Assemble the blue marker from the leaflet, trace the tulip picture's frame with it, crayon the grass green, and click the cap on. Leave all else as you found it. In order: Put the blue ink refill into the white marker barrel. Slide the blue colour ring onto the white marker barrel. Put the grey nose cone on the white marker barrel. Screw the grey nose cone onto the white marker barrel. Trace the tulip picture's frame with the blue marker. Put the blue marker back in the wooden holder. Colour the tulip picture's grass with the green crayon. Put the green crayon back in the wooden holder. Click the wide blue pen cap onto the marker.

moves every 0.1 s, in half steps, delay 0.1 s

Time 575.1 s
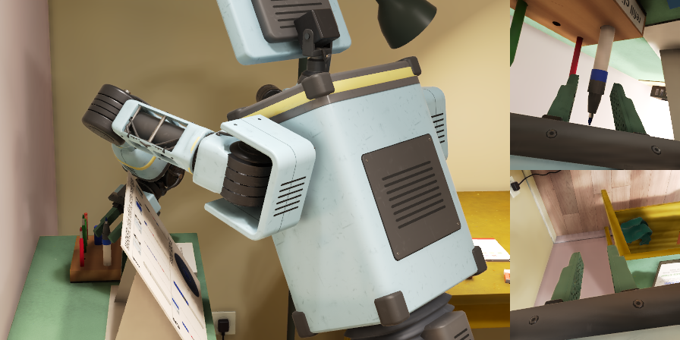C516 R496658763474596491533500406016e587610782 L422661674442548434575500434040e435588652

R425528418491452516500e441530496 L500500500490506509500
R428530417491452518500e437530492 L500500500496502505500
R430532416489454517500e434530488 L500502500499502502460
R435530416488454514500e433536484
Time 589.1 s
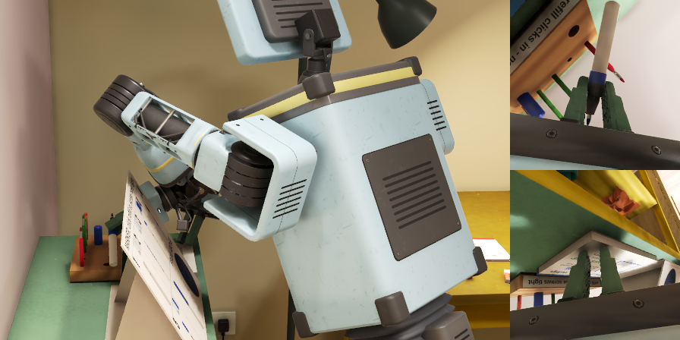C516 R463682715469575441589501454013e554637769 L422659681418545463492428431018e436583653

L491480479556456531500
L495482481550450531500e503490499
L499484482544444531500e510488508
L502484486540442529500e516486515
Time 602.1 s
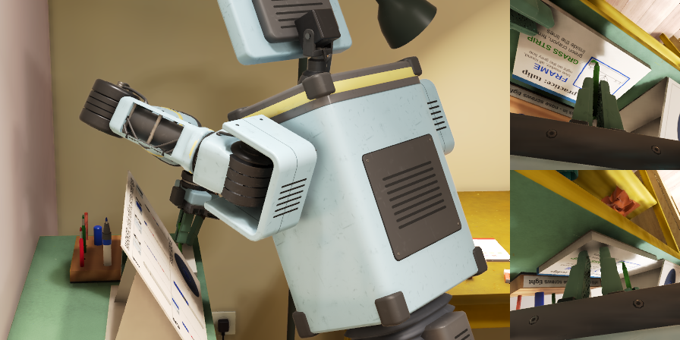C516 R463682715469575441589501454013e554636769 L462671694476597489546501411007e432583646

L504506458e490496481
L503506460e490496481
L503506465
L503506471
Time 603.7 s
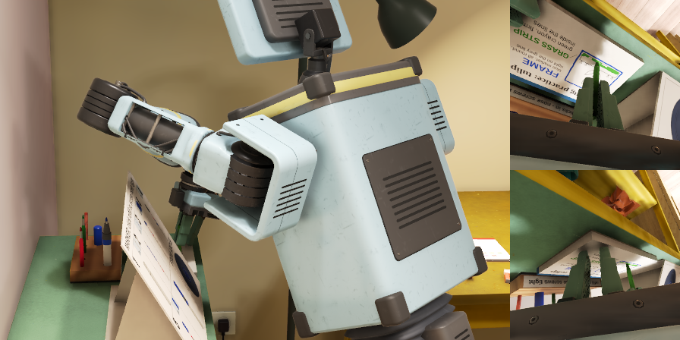C516 R463682715469575442589501454013e554636769 L461671693477596487546499411007e432583647

L495506524
L494506515
L494506504
L496506494
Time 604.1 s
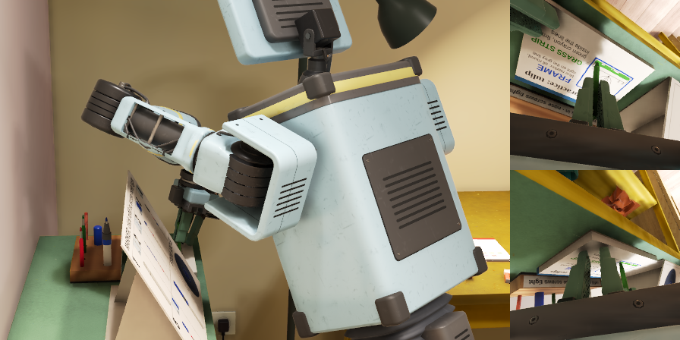C516 R463682715469575441589501454013e554636769 L460671697477597487546500411007e433584648

L497506486
L500506474
L503506465
L505506461e492490482
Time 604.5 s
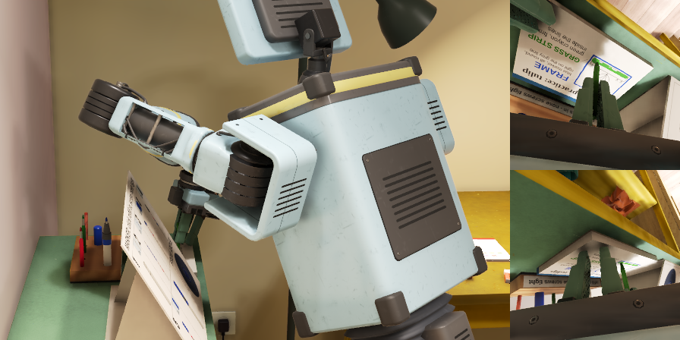C516 R463682715469575441589501454013e554636769 L460671694476597489546501411007e431583645

L504506458
L503506460
L503506465
L503506471
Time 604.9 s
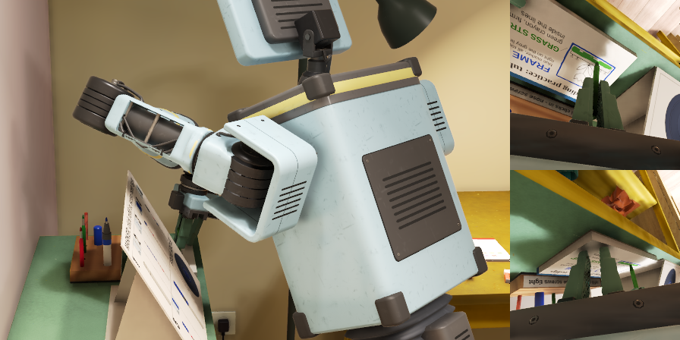C516 R463682715469575441589501454013e554637769 L462671686476597489546501411007e429581641

L502506479
L498506488
L498506495
hold
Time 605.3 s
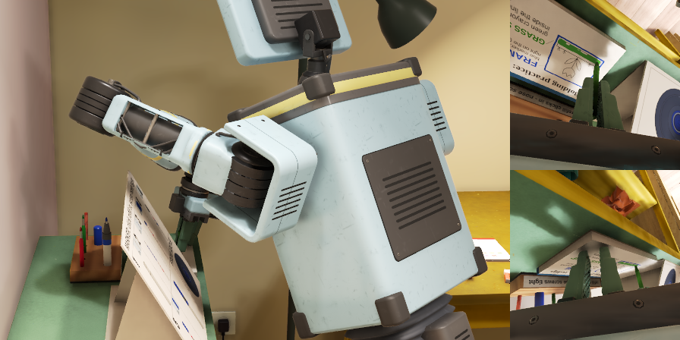C516 R463682715469575441589501454013e554637769 L462671683477597489546501411007e429581640

hold
L497506497
L494506498
L493506506
L491506516
L491506529
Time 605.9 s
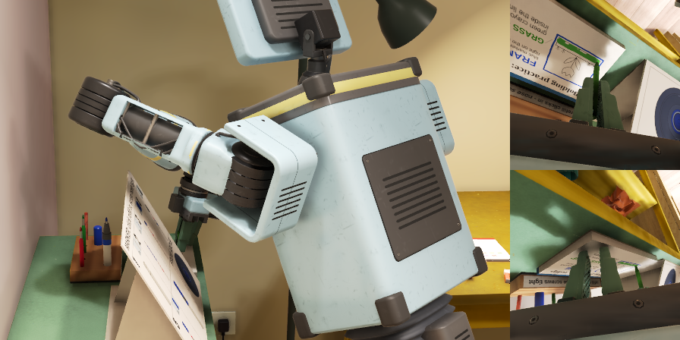C516 R463682715469575441589501454013e554637769 L462671683477597488546500411007e429582640

L491506537
R504522500 L492506542
L491506544
L492506542
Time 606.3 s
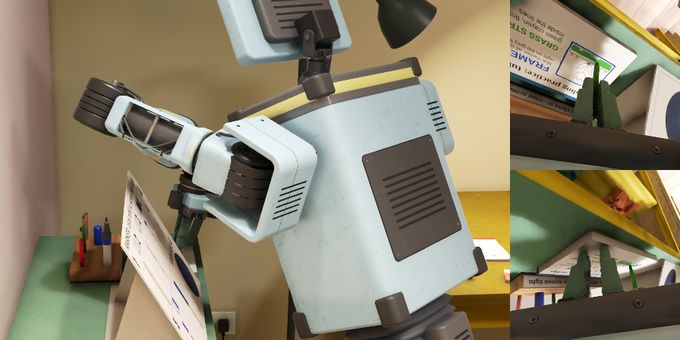C516 R463682715469575442589501454013e554637769 L461671689477596487546499411007e431583644

L493506538
L494506532
L495506524
L492506514
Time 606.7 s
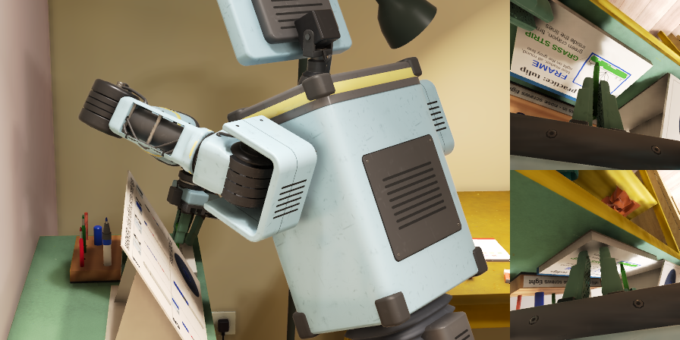C516 R463682715469575442589501454013e554637769 L460671696477596487546499411007e432584648

L493506506
L495506496
L497506486
L500506474
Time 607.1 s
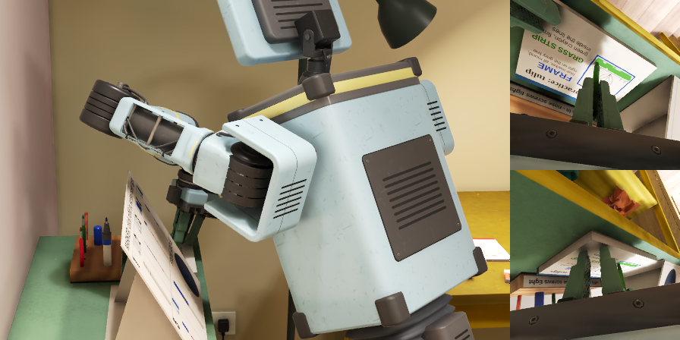C516 R463682715469575441589501454013e554637769 L459671696477597489546501411007e431584646

L503506467e493490484
L505506461
L504506458
L503506460
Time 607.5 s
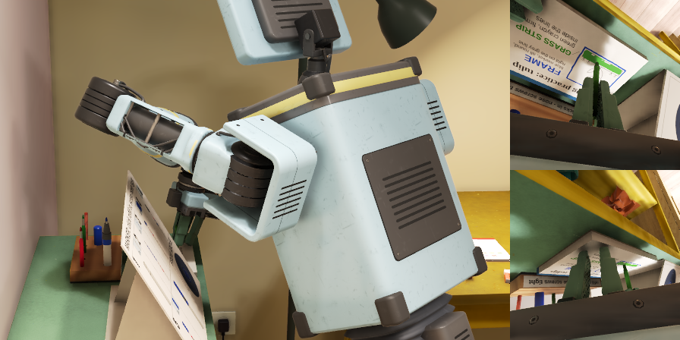C516 R463682715469575441589501454013e554636769 L460671689476597489546501411007e430582642

L503506465
L503506471
L502504479
L499490487
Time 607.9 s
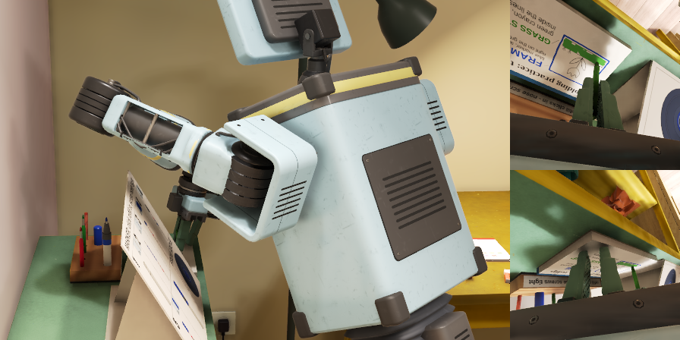C516 R463682715469575441589501454013e554636769 L461671683476597489546501411007e428581639

L498478495
L497480501
L499492502
hold
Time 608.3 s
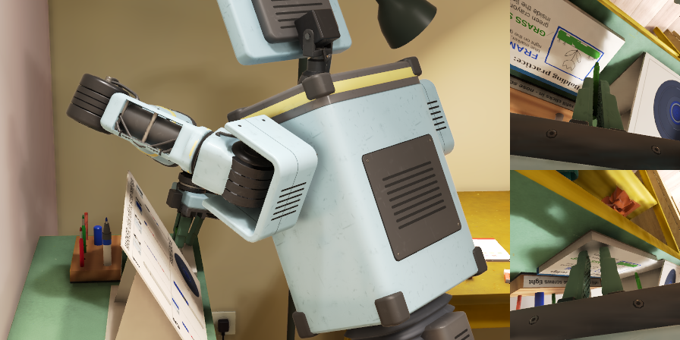C516 R463682715469575442589501454013e554636769 L461668681477597488546500411007e428579638

hold
L502504516
L506506528
L506506528
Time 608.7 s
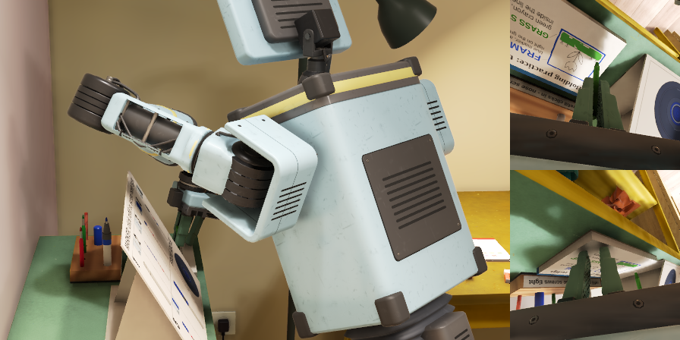C516 R463682715469575442589501454013e554636769 L462668684477597488546500411007e429580640

L504506521
hold
hold
hold
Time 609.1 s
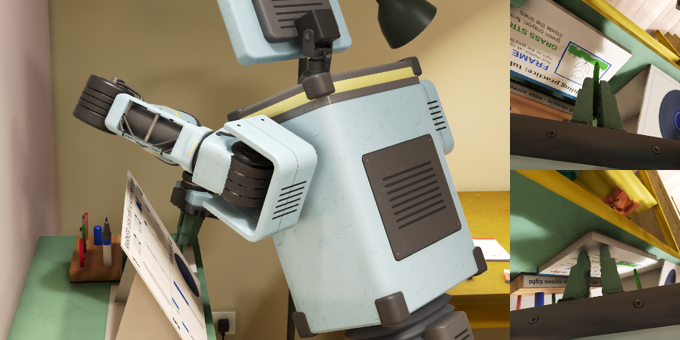C516 R463682715469575442589501454013e554636769 L463668687477597488546500411007e430581642

hold
L499504502
L499508502
L497510501
L497510501
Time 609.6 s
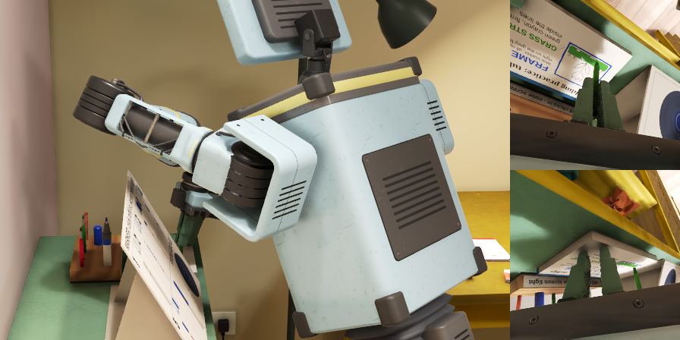C516 R463682715469575442589501454013e554636769 L463670687477597488546500411007e430582643

L500510500
L500510500
L499508502
hold
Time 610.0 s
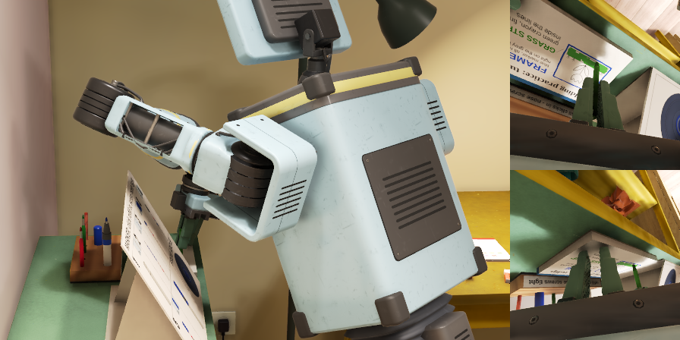C516 R463682715469575442589501454013e554636769 L463671687477596488546500411007e430582643

hold
L497506507
L496506516
L494506519
L494506519
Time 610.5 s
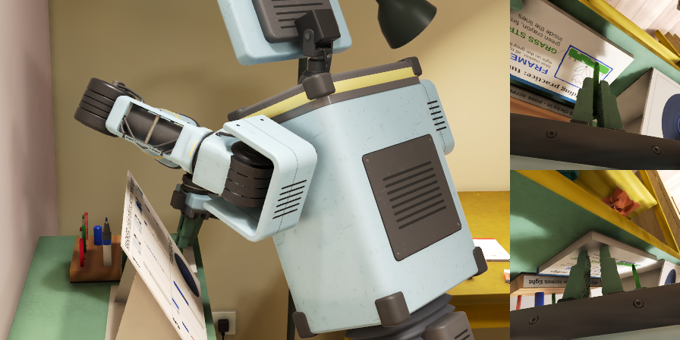C516 R463682715469575442589501454013e554636769 L462671689477596488546500411007e431583644

L495506522e506500511
L495506522e506500511
L494506521e506502511
L494506519
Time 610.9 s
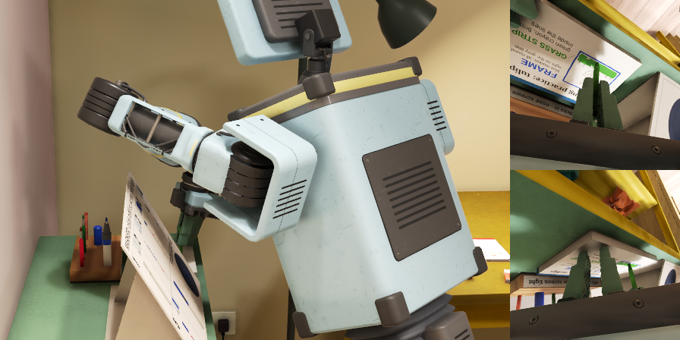C516 R463682715469575442589501454013e554636769 L462671692477596487546499411007e432583646

L496506520
L496506520
hold
L495506507
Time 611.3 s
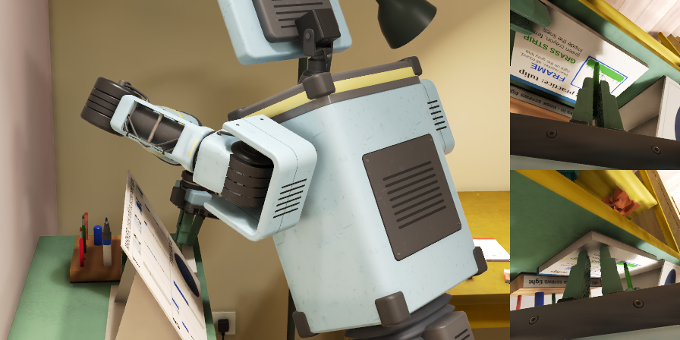C516 R463682715469575442589501454013e554636769 L461671695477596487546500411007e433583648

L494506498
L492506493
L491506485
L489506485
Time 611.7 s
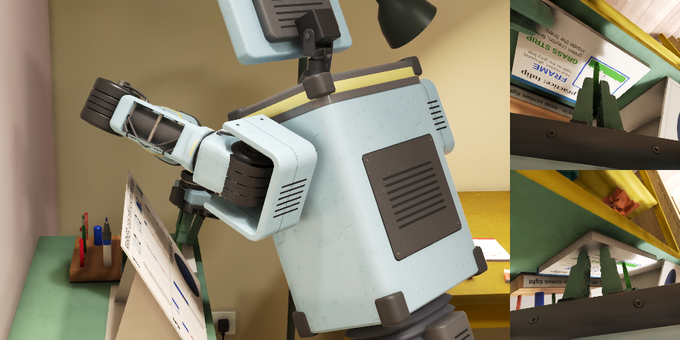C516 R463682715469575442589501454013e554636769 L461671695477597489546501411007e432583646

L492506488
hold
L497506492498500499500
L496506488
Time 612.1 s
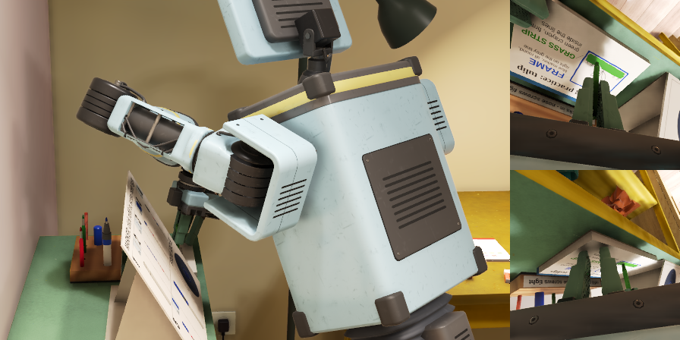C516 R463682715469575442589501454013e554636769 L460671693477597489546501411007e431583645

L498506484
L499506487
L499506491
L498502495
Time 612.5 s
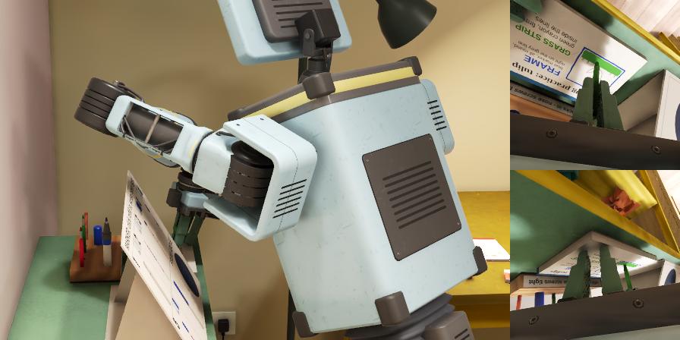C516 R463682715469575442589501454013e554636769 L460671691477597489546501411007e430582644

L498490495
L498476499
L499480502
hold
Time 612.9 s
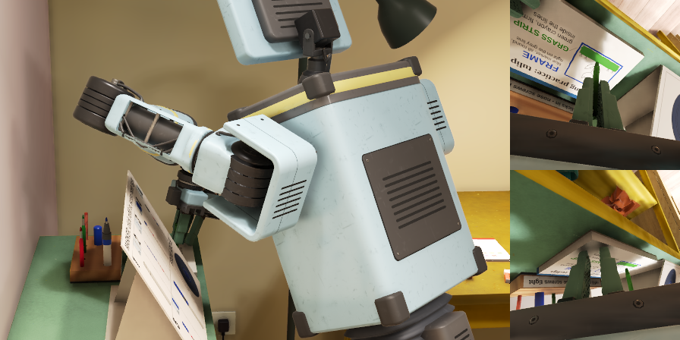C516 R463682715469575442589501454013e554636769 L460667690477597488546500411007e430581642

hold
R504512501 L480498503499506504500
R502500501 L459496505500512506500
R500476500 L428490512500516506500
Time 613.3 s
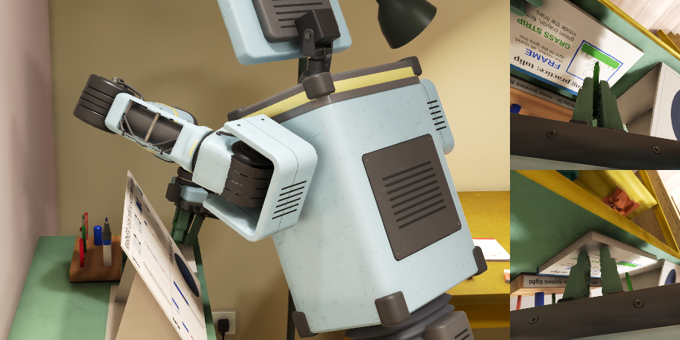C516 R463682715470575442589500454013e554636769 L457667691475596489543500410007e430580641

R502448501 L403484517499518508500e487490467
R511424511e508458523 L389482520499520508500e487490467
R524416520 L387482524498520506500e491496475
R536426523 L388480526498518506500
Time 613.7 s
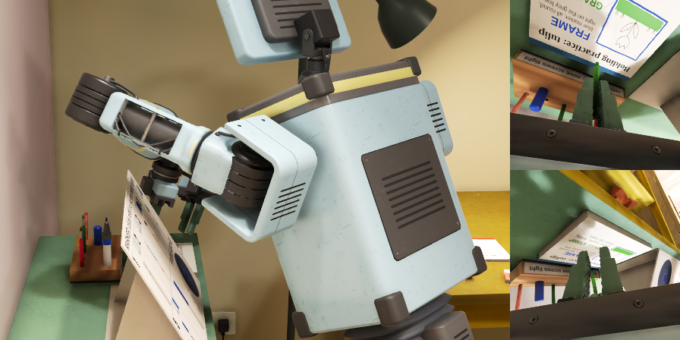C516 R464670717470576442589500454013e555629773 L437664694469595492531501405007e427579634

R540446523 L391482529500518506500
R535468516 L403488528500516506500
R522482509 L415494524498514506500
R511494504 L436506520498512506500
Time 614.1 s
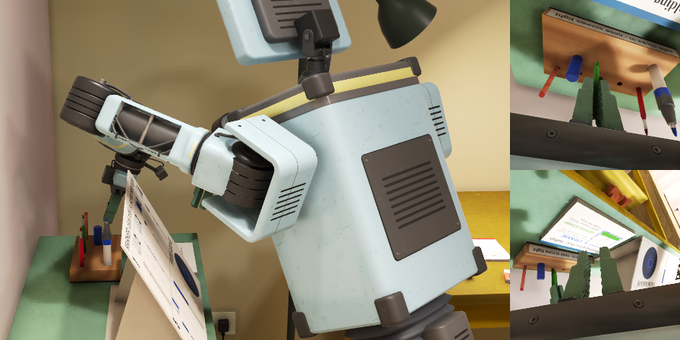C516 R472659721470576442589500454013e562625776 L415660700465594494519501402007e426581632

L458516513498510506500
L478522506500508504500
L492522503
L502516501500500500500
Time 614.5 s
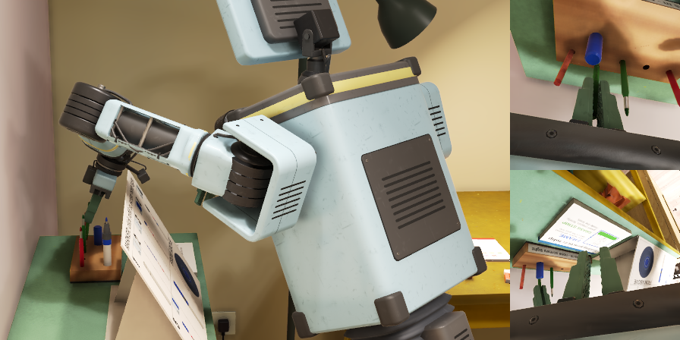C516 R473659721470576442589500454013e562625776 L406663702462592496512501401007e425584634

hold
hold
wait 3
L501500498
hold
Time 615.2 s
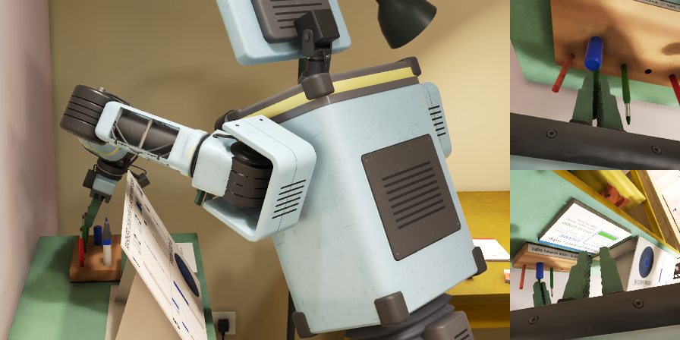C516 R473659721470576442589500454013e562625776 L407664702462592496513501401007e425584634

hold
hold
L500508500
L498514499
L496516499
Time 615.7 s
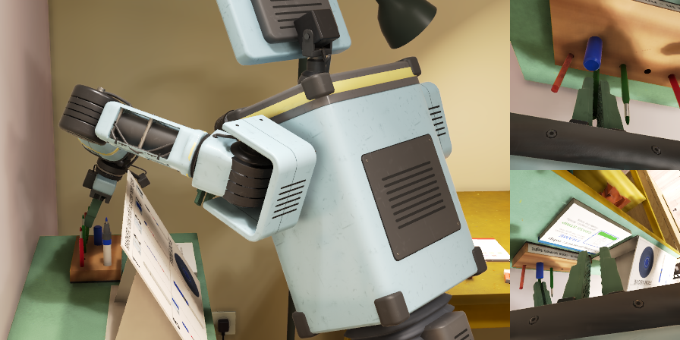C516 R473659721470576442589500454013e562625776 L407665702462592496513501401007e425585634

L496514499
L498512499
L500510500
L502506501501500498500
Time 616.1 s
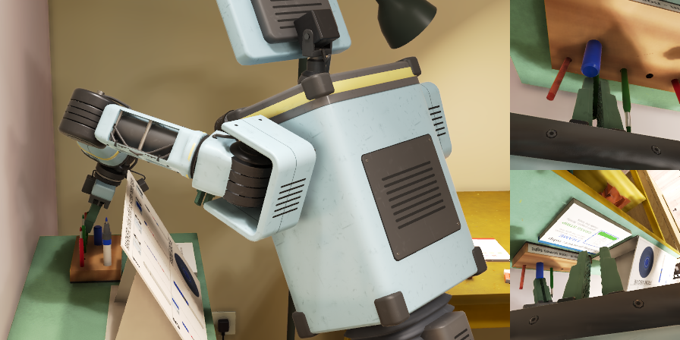C516 R473659721470576442589500454013e562625776 L406668702462592496513501401007e425586634

L502504501501500492500
L496502500503500482500
L494504500503500475500
L496504500502500484500
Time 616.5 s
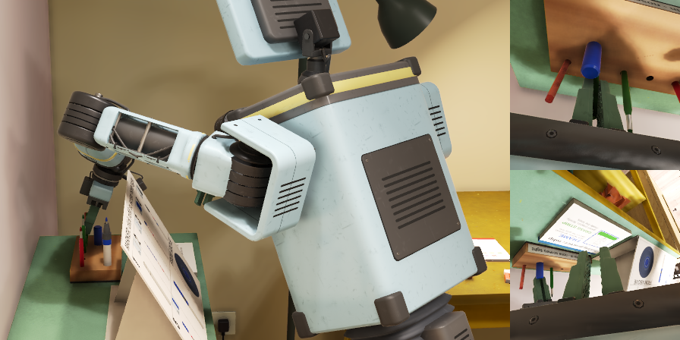C516 R472659721470576442589500454013e562625776 L405669702470595497513501401007e424588632

hold
hold
L500500500
L500502500
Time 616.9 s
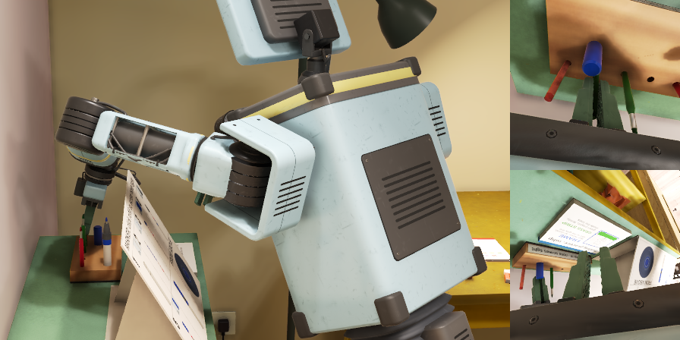C516 R473659721470576442589500454013e562625776 L405669702474597497513501401007e424589632

L498508499501500498500e501498503
L498514499
L498512499
L500510500
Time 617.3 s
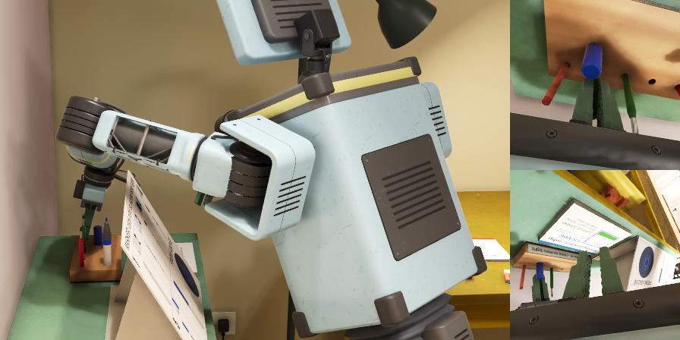C516 R473659721470576442589500454013e562625776 L405671702475597498513501401007e424589632

hold
hold
hold
L500500500500500500517
hold
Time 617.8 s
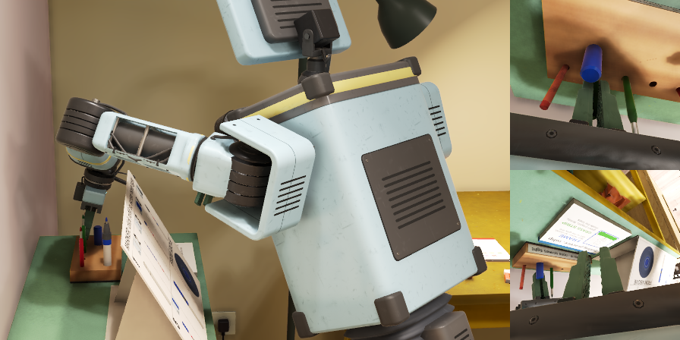C516 R473659721470576442589500454013e562625776 L405672702475597498513501401007e424590632

hold
hold
hold
hold
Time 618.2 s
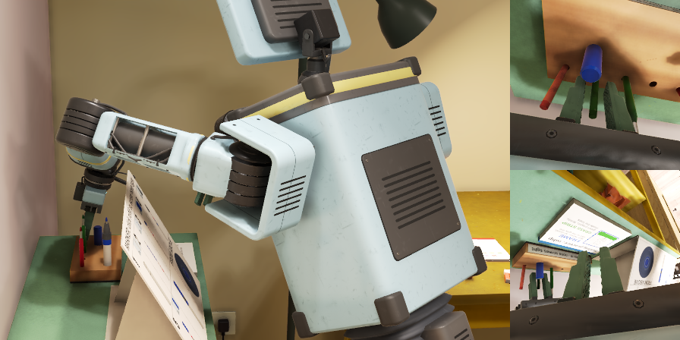C516 R473659721470576442589500454013e562625776 L405672702475597498513501401024e424590632

hold
L503488499
L506472500500502496510
L517456505501504487500
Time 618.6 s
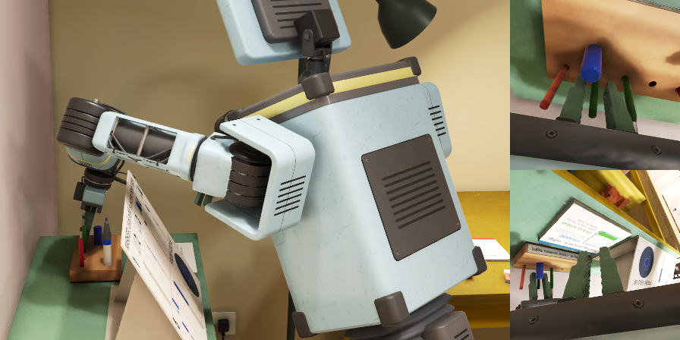C516 R472659721470576442589500454013e562625776 L405670702475597498513501401024e424588632

L529450509502506479500
L533464513502510473500
L528484516501510470500
L516502513501508477500
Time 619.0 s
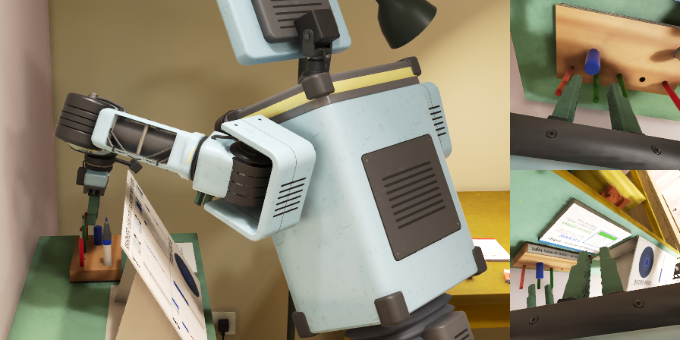C516 R473659721470576442589500454013e562625776 L411662704491600500507501400034e423588630

L507510509501504487500
L501508503
L500504500501500498500
hold
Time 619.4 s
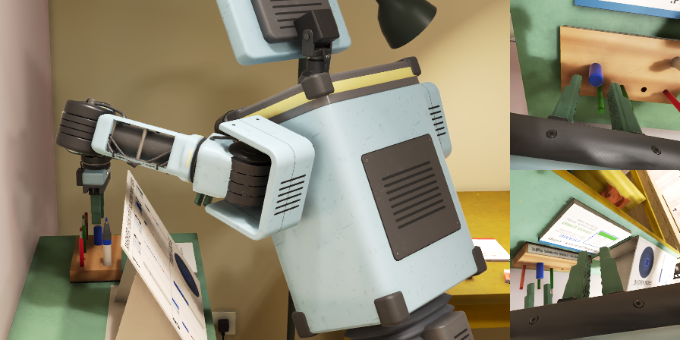C516 R473659721470576442589500454013e562625776 L412663705500600501504501400034e423590631

hold
L500516500
L501532498
L499540497
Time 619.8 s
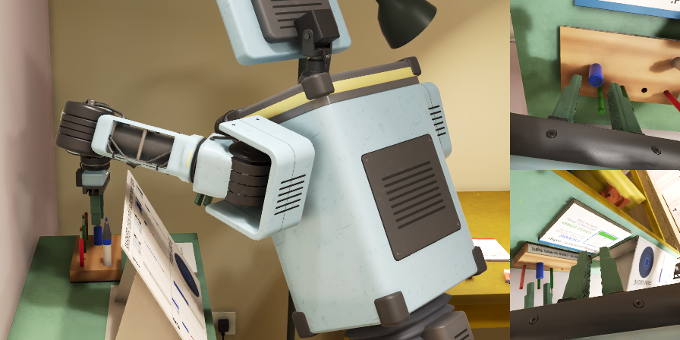C516 R473659721470576442589500454013e562625776 L412665705500600501504501400034e423592632

L498538499
L500530500
L502518501
L500508500
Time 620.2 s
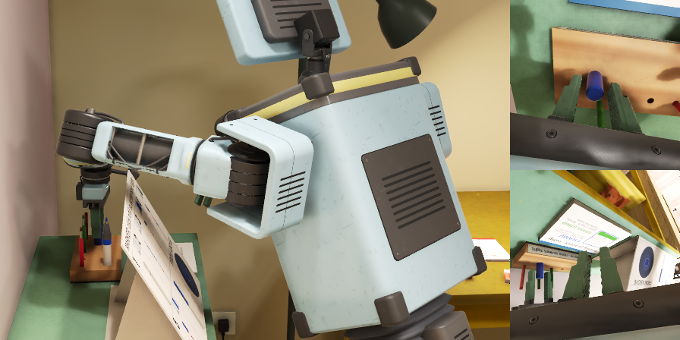C516 R472659721470576442589500454013e562625776 L412672705500600501504501400034e423595632

L500504500
hold
L500500500498500499466
hold
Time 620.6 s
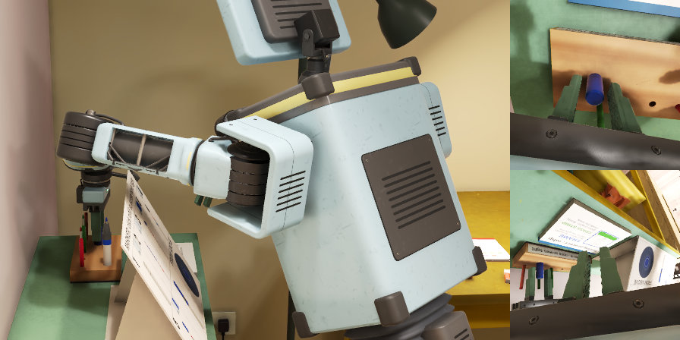C516 R473659721470576442589500454013e562625776 L412673705500600501504501400034e423596633

hold
hold
hold
hold
L500488500
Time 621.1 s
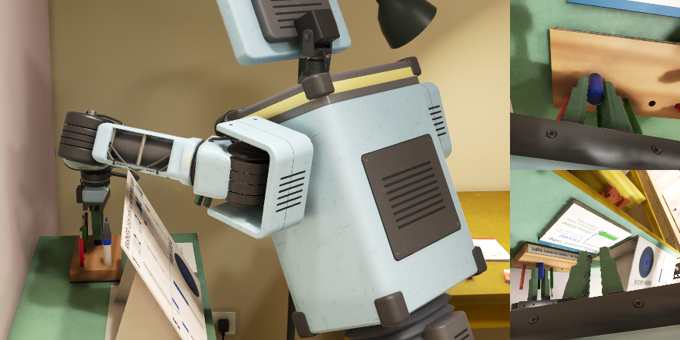C516 R473659721470576442589500454013e562625776 L412673705501600500504500400018e423596633

L501472498
L506446485500504500500e497462475
L513424467500510500500e494448457
L520414445500512500500
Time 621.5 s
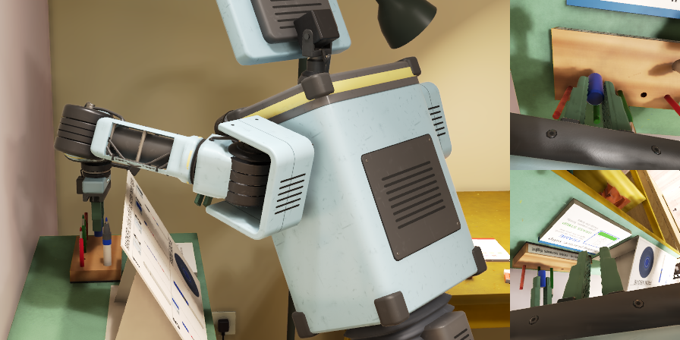C516 R472659721470576442589500454013e562625776 L414663702500600500501500400018e422589628

L527418429500512500500
L530432421498512499500
L530440421498510499500
L527456429499510497500
